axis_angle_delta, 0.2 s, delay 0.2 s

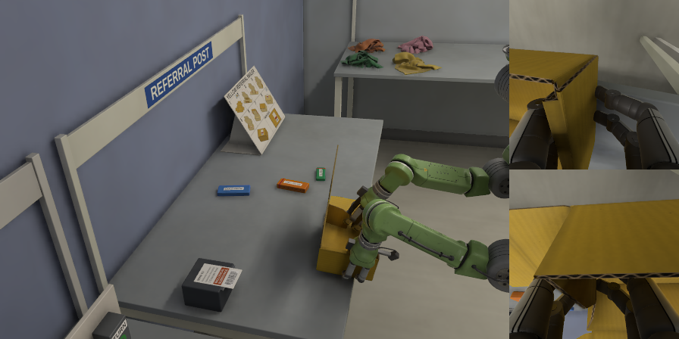R 510 -105 836, 55 1 -83, -3 100 0, 0, tips 17 -8 146, 18 6 146, -18 7 145, -18 -7 145. L 480 123 826, 28 -19 -94, -3 98 -21, 2, tips 19 6 142, 18 -13 144, -18 -13 146, -18 5 143. Base. Camera 394 1183 1763, 28 -83 -49, -96 -29 -6

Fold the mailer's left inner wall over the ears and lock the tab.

right position: 0.0 -0.5 1.7; rotation: 0.13 0.99 -0.01 5.3; gripper: 0.6; thumb: 0.0 -0.5 -0.1; index: 0.0 0.6 0.0; middle: 0.0 0.5 0.0; ring: 0.0 -0.4 0.0
left position: 0.1 -0.1 0.1; rotation: -0.70 -0.70 0.12 2.7; gripper: 0.0; thumb: 0.0 -1.9 -1.0; index: 0.0 3.3 -2.0; middle: 0.0 3.6 -2.5; ring: 0.0 -2.9 -2.0
base: 0.0 0.0 0.0
